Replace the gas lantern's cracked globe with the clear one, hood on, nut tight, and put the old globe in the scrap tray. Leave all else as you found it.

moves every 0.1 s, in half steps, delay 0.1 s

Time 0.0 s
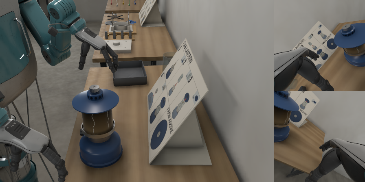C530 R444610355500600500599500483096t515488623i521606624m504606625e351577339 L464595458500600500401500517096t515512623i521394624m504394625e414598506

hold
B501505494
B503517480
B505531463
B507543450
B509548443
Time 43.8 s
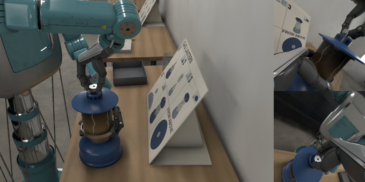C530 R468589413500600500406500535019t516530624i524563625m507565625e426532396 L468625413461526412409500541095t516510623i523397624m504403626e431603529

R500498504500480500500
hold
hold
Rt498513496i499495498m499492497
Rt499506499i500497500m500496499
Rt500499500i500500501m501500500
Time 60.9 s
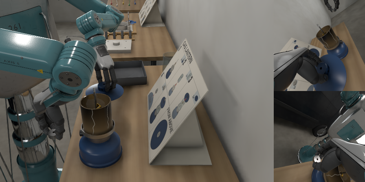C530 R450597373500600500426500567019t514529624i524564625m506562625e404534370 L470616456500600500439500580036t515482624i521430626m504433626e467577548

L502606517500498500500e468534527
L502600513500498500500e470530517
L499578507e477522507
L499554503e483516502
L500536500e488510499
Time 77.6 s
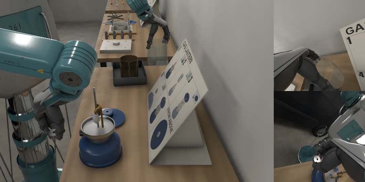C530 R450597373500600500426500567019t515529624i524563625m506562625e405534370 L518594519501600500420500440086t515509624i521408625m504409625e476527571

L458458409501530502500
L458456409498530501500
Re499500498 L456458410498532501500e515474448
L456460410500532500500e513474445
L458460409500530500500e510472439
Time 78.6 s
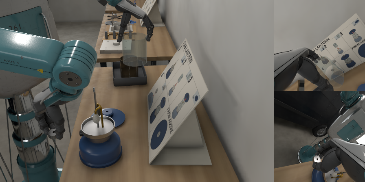C530 R450597373500600500426500567019t514529624i524563625m507562625e404534370 L495573471500600500400500493086t515509624i521408625m504409625e482516539

L456464406500532500500
Rt503514496 L456466406498530501500
L456468406498530501500
L458470405497532499500
L458472405499532498500e476484432
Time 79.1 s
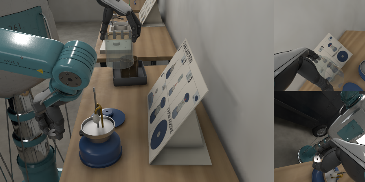C530 R450597373500600500426500567019t515529624i524563625m507562625e404534370 L483564445500600501402500522086t515509624i521408625m504409625e478512519

L457476403500530500500e471490427
L457482403498530501500e470498430
L458494405498530501500e468506431
L462504412497528499500e468512435
L474522437497522499500e480516459
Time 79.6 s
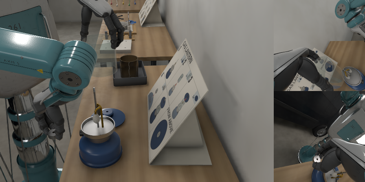C530 R450597373500600500426500567019t515529624i524563625m507562625e404534370 L472560419500600501412499548086t515509624i521408625m504409625e469511500

L486534467497514499500
L497524490
L500508500500502500500
hold
L500500500
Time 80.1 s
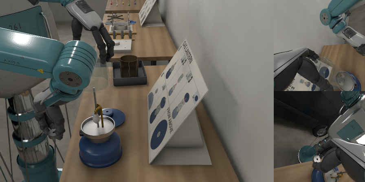C530 R450597373500600500426500567019t515529624i524563625m507562625e404534370 L469565413500600500417500556086t515509624i521408625m504409625e468514497

L500502500
L501518502e506526499
L502538504e512544501
L502556504e512554501
Re497500499 L499566503e508560503
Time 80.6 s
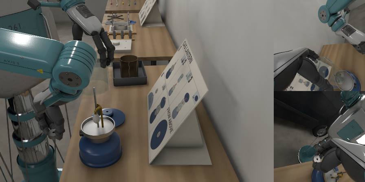C530 R450597373500600500426500567019t515529624i524563625m507562625e404535369 L469570413500600500417500556086t515509624i521408625m504409625e470522498

L498574501
L498570501i499513500m502508499e502558499
L498576501e500566500
Rt504514496m499496499 L500570500e497568504
L500560500e494558501
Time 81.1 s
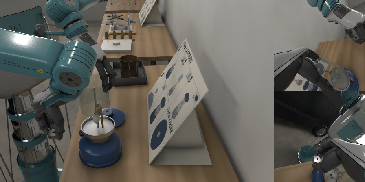C530 R450597373500600500426500567019t515529624i524563625m507562625e404534370 L469590413500600500417500556086t515510624i521408625m505409625e470539497

L498548501e495544503
L500526500e496522502
L500508500e499506503
Le501498502
hold
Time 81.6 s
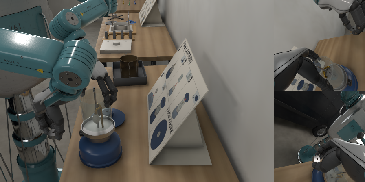C530 R450597373500600500426500567019t516529624i524563625m506562625e404534370 L469599413500600500417500556086t515510624i521409625m505409625e470545498

hold
Rt501514496 L500502500
L501508497
L499510498
L499510498
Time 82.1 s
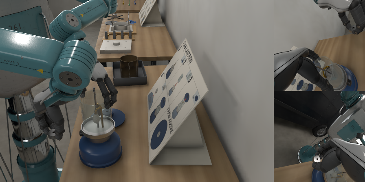C530 R450597373500600500426500567019t516529624i524563625m506562625e404534370 L469600413500600500417500556086t515510624i521409625m505409625e469545497

L500510500
L500510500e497518504
L500508500e496520502
L500506500t501482503m500507499e497518504
L500502500
